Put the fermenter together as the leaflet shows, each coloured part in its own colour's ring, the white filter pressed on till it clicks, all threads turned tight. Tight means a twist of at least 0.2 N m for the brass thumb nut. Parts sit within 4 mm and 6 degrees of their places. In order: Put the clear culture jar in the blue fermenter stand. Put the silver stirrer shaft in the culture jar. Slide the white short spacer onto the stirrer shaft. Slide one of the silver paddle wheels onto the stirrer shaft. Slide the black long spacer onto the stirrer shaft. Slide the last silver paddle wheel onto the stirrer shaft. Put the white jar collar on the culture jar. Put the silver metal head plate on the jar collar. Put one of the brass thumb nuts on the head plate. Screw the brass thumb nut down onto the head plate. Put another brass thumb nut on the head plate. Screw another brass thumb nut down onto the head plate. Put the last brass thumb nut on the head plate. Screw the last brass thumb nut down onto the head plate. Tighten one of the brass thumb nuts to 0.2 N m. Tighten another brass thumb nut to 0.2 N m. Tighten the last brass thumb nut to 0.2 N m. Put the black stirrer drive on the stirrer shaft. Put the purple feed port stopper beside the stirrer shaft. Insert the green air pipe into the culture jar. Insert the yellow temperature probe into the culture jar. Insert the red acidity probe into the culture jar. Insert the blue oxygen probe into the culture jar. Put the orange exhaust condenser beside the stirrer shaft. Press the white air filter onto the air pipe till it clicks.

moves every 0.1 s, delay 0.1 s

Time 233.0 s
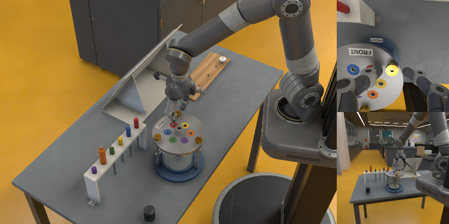C546 R507800545500600500546500589040t500467676i530625656m500530678r470626655e583670533

R500500500500451500500
R499500500500451500500
R499499500500451500500
R500499501500451500500
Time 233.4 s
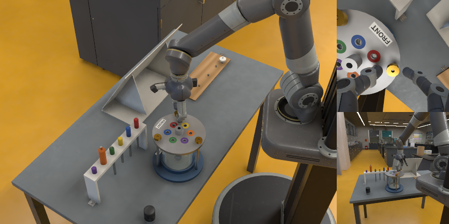C546 R507801545500600500471499596040t500467676i530625656m500530678r470626655e584670535

R500500501500451500500
R500500500500451499500
R499500499500451499500
R499500499500451500500
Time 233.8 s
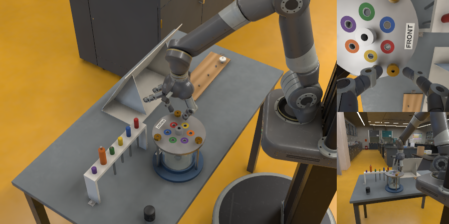C546 R507800546500600500413500549040t500467676i530625656m500530678r470626655e584670537

R500500500500451500500
R501499500500451500500
R500499500500451500500
R500500500500451499500
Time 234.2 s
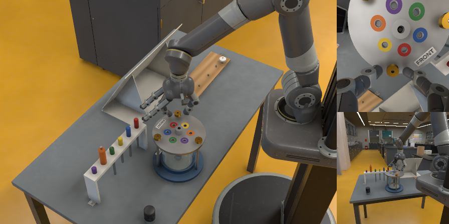C546 R507800545500600500403500475040t500467676i530625656m500530678r470626655e584670538

R500500500500451499500
R500500499500451500500
R500500499500451500500
R501500500500451500500
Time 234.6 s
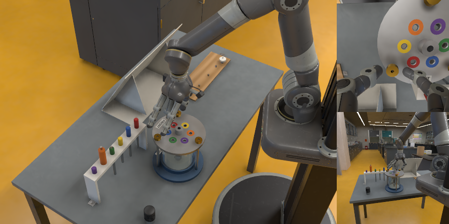C546 R507800545500600500447500415040t500467676i530625656m500530678r470626655e584670540

R500500500500451500500
R500500500500451500500
R500500500500451500500
R501500500500451500500
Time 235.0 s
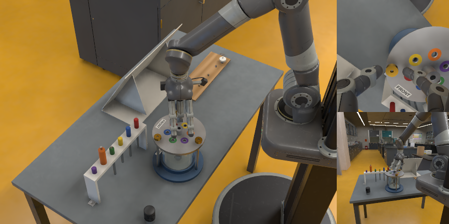C546 R507800545500600500521500402040t500467676i530625656m500530678r470626655e584670541

R501500500500451500500
R500500500500461500500e500501499
R500500500500480500500
hold
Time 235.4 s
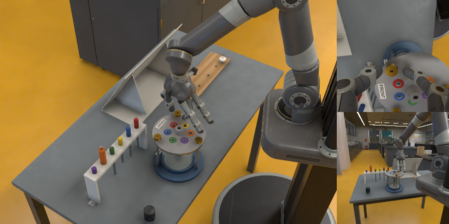C546 R507800545500600500579500439040t500467676i530625656m500530678r470626655e585670542

hold
hold
Rt500508500m500493502
Rm500487498
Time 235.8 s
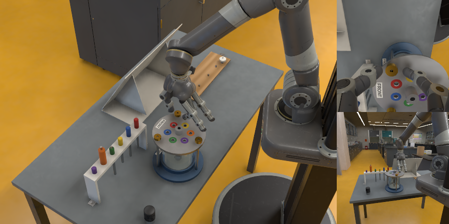C546 R507800545500600500582500443039t500467676i530625656m500530678r470626655e585670542

Rm500486497
Rm500485496
Rt500505500m500487496
Rt500507499m500486495
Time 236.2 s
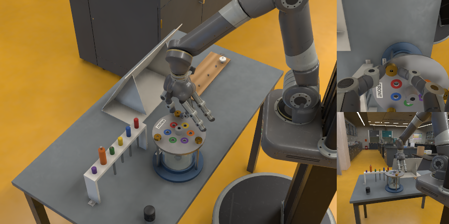C546 R507800545500600500582500442022t500473676i530625656m500518677r470626655e585670542

Rt500509498
Rt500511497
Rt500512496
Rt500513496
Rt500514495
hold
R500500500500504500500
R500500500500521500500
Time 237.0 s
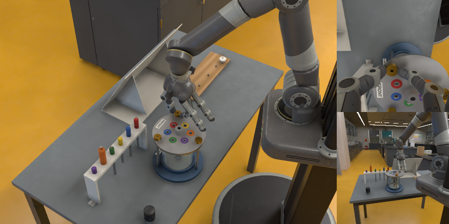C546 R507800545500600500581500442020t500475676i530625656m500519677r470626655e585670542

R500500499500540500500
R500500499500548500500
R500500500500549500500
R500500500500549500500
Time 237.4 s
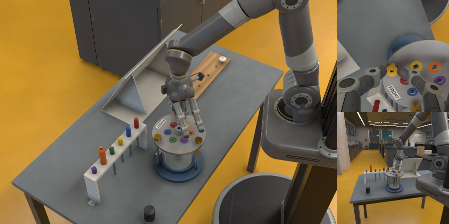C546 R507800545500600500534500406020t500475676i530625656m500519677r470626655e585670541

R500500500500549500500
R500500500500549500500
R500500500499549500500
R500500500499549500500
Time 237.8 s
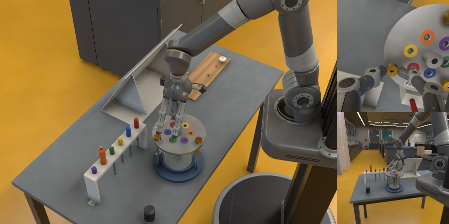C546 R506800545500600500460500408020t500475676i530625656m500519677r470626655e584670540

R500500500500549500500
R500500500500549500500
R500500500500549500500
R500500500500549500500
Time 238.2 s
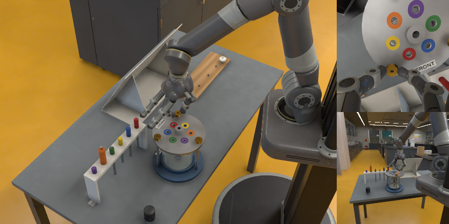C546 R506800545500600500408500461020t500475676i530625656m500519677r470626655e584670538

R500500500500549500500
R500500500500549500500
R501500501500549500500
R501500500500549500500
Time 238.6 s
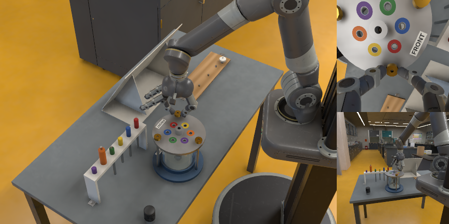C546 R506800546500600500407500536020t500475676i530625656m500519677r470626655e583670537

R501500500500549500500
R501500500500549500500
R501500500500549500500
R501500500500549500500
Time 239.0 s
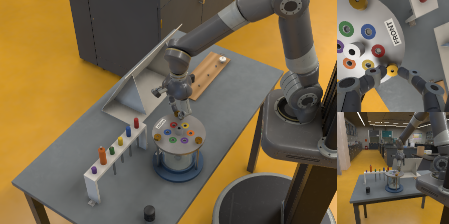C546 R507800546500600500457500590020t500476676i530625656m500520677r470626655e583670535

R501500500500549500500
R501500500500549500500
R501500500500549500500
R501500500500549500500
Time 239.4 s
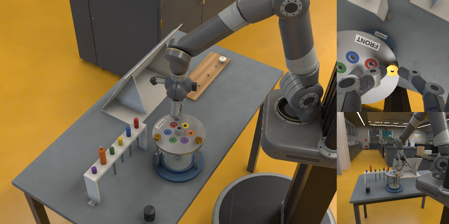C546 R507800546500600500531500595020t500476676i530625656m500520677r470626655e584670534

R501500500501549500500
R501500500501549500500
R501500500500539500500
R501500500500520500500
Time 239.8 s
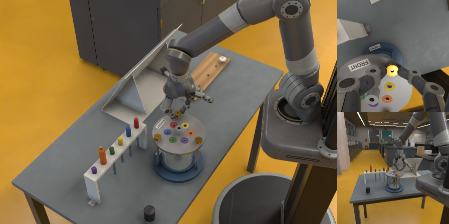C546 R507800545500600500587500549020t500476676i530625656m500520677r470626655e584670532

hold
hold
Rt500491500m500506500
Rt500483499m500509499
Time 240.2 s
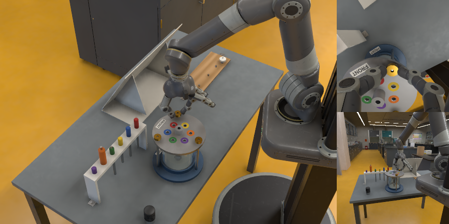C546 R507800545500600500592500539020t500476676i530625656m500520677r470626655e584670531

Rt500484499m500508499
Rt500490499m500510500
Rt500501500m500505501
Rt500506501
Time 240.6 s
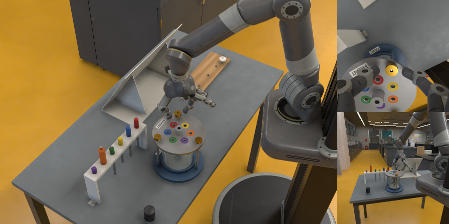C546 R507801545500600500592500540046t500460675i530625656m500530677r470626655e584670531

Rm500500501
hold
Rt500502500
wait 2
R500500500500479500500
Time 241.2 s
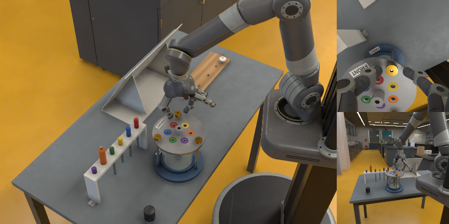C546 R507800545500600500592500540041t500466676i530625656m500531678r470626655e584670531

R500500500500458500500
R500499501500451500500
R500499501500450500500
R500500500500451500500
